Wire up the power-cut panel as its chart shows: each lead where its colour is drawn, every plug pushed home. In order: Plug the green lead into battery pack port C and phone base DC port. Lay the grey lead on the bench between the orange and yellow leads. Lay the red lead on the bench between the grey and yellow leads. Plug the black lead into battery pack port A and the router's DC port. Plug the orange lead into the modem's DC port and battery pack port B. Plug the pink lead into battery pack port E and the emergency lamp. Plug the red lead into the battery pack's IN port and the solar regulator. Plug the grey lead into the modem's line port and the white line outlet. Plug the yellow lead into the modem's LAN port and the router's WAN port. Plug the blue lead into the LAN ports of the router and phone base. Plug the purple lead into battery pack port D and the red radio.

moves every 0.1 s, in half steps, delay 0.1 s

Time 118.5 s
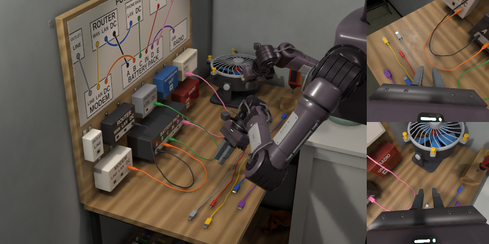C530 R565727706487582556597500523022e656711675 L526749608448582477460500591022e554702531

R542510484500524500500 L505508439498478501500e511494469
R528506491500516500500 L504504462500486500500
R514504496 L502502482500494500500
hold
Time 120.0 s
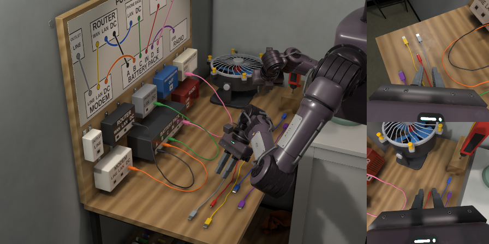C530 R575730703498582558600500504022e661711674 L527752594452582468444500583022e556700522

R502454499e494456502 L502454499e501458504
R502454499e494458502 L502454499e501460504
R502460499e497458502 L502462499e501462504
R502476499e498468504 L502476499e502472503
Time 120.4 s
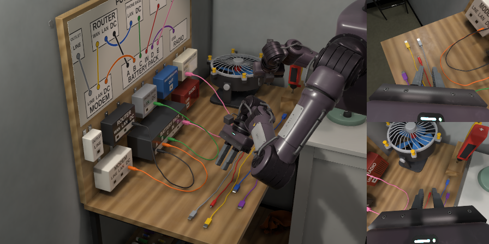C530 R575722703498582558600500504022e660703674 L527743594452582468444500583022e556691522

Le502490503
hold
hold
R502496499
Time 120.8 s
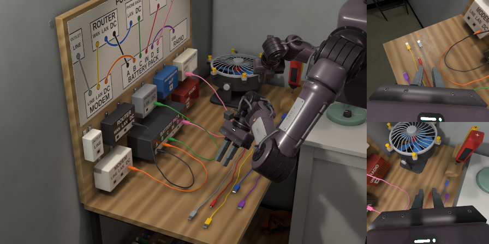C530 R575718703498582558600500504022e661699674 L527739594452582468444500583022e556688522

hold
R502504499500502500500 L502500496500496500500
R504516499500506500500 L501506490500492500500
R507536500500510500500 L499516484500486500500
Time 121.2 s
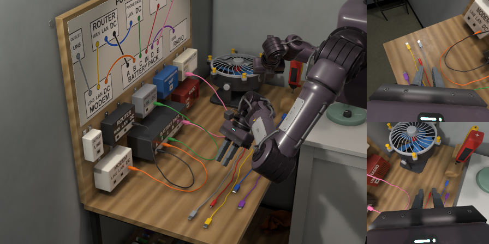C530 R575718703498582558600500504022e661699674 L527739594452582467444500583022e556688522

R509560499500516500500 L498528475500478500500
R509578499500522500500 L498536468500472500500
R511588498500524500500 L496540464500468500500
R511592498498526501500 L495542463500466500500
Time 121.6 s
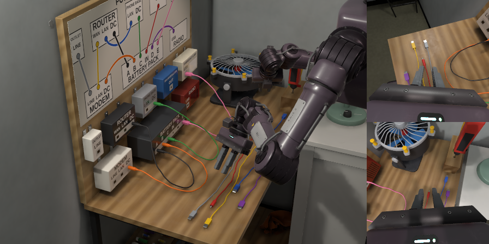C530 R576730703505582558600499492022e661697678 L526745589458582460431500573022e558689522

R511592498498526501500 L496542462500466500500
R506584498500522500500 L492538467500468500500
R498572501500518500500 L488534474500474500500
R492552503499512503500 L487526487500482500500
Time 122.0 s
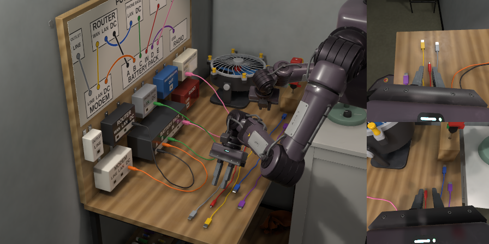C530 R578751703516582555596499473022e658696680 L525755581470582451415500553022e562692523

R489530505499506503500 L485516495500490500500
R491512504 L489508502
hold
R502498499500500500500
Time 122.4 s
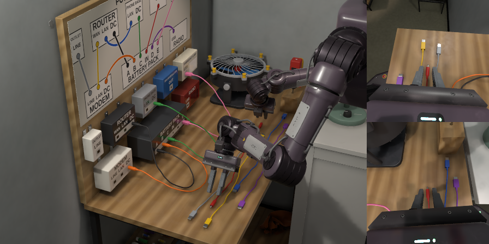C530 R576759704519582554594500467022e653696680 L521759580475582448411501545022e564694526

L502498499
hold
R501510502 L500508500
R501530502 L500528500501500502500
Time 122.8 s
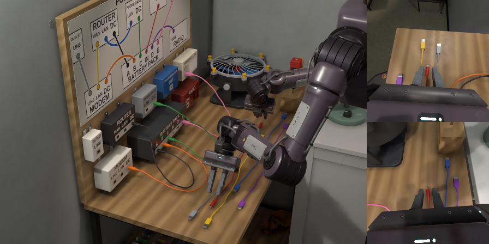C530 R576759704519582554594500467022e653696680 L521759580475582449411501545022e564694526

R502540499 L502540499
R502536499 L502536496
R502526499 L502524499
R502516499 L502516499
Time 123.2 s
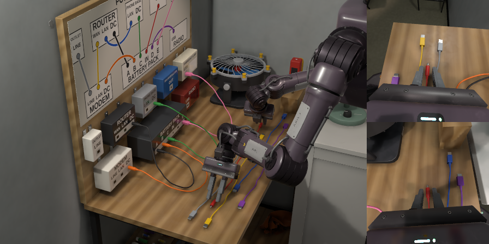C530 R575766705519582554594500467022e651695681 L521766580474582449411500545022e566696528

R502510499 L502510499
R502504499
hold
hold
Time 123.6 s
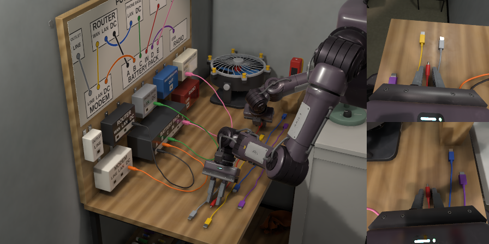C530 R575769705519582554594500467022e650695681 L521769580474582449411500545022e566696529

R502500499498500501478 L500500500500500500478
hold
hold
hold
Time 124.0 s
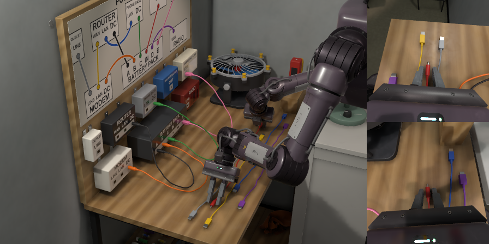C530 R575769705519582554594500467022e650695681 L521769580474582449411500545022e566696529

R502500499500500500500
hold
hold
hold
R502492499 L502490499
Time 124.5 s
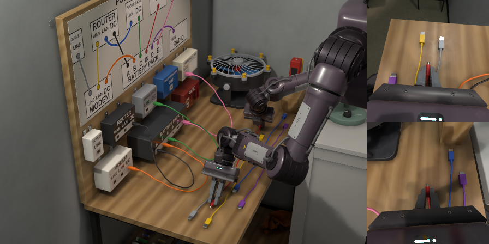C530 R575769704519582554594500467010e650695681 L521769580474582449411500545010e566696529

R502480499 L503478501501502502500
R499460496500494500500 L503460505500506500500
R496444491500486500500 L504444509500514500500
R491432482500478500500 L507432517500522500500
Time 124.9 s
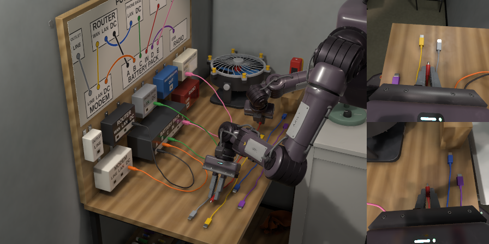C530 R575763704517582554595500470010e652695681 L521763581472582450412500548010e565695527

R486430476500470500500 L509430525500530500500
R481434479502468499500 L507436536500534500500
R477442484502466499500 L505446544500534500500
R471456493500466500500 L500462555500534500500
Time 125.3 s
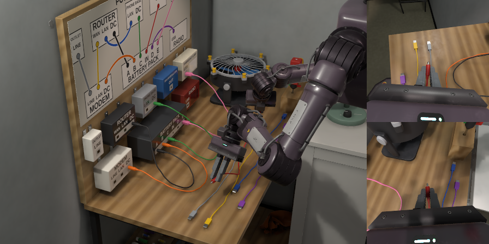C530 R571748699505582557600500492010e656695682 L523749587461582458426499567010e560691523

R468470499500466500500 L495478565500536500500
R464478504500466500500 L495488573500536500500
R463480505500466500500 L494494574500536500500
R464480507498466501500 L495496575500536500500
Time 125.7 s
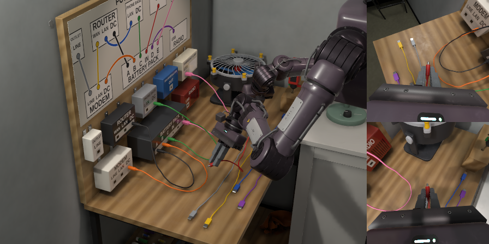C530 R564742699490582556598499519010e657693685 L521744602451582470447500585010e556690528

R466482506498466501500e485488517 L495494575500536500500
R464480504501466502500e483484521 L495492575502536499500
R464480504500466500500e486484519 L495494575502536499500
R463482503500466500500 L495494575501536502500
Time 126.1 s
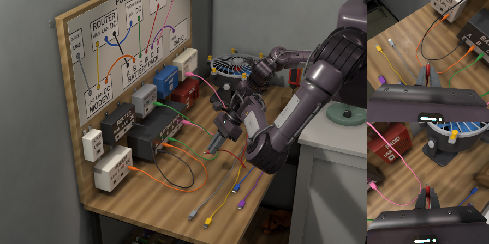C530 R555738701475582552590500543010e654690689 L520743619445582484472500596010e554691537

R464482504500466500500 L495494575501536502500
R463482503500466500500 L495494575502536499500
R463480503498468501500 L496494574502536499500
R465480501498468501500 L492498572502536499500
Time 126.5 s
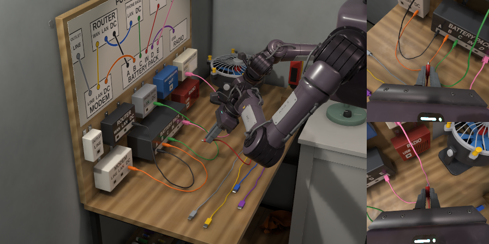C530 R547734702463582544576500565010e652686693 L518742636443582499499500600010e553692545

R467482498500470500500 L485504568500534500500
R468486492500472500500 L473516564501528502500
R467488486500476500500 L460528560503524501500
R470490484500478500500 L454538554502522499500
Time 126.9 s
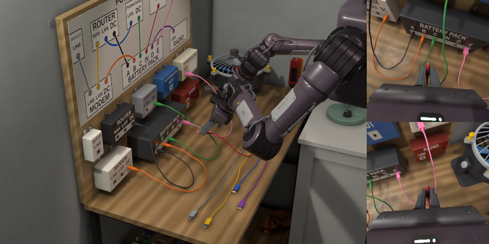C530 R539731701454582534560500580010e649683696 L513745651444582513522500597010e553692553

R471490481501480502500 L449540550502520499500
R475492483501482502500 L450540547502518499500
R476492485500484500500 L457536543501518502500e489478555
R482494488500486500500 L467526534501514502500
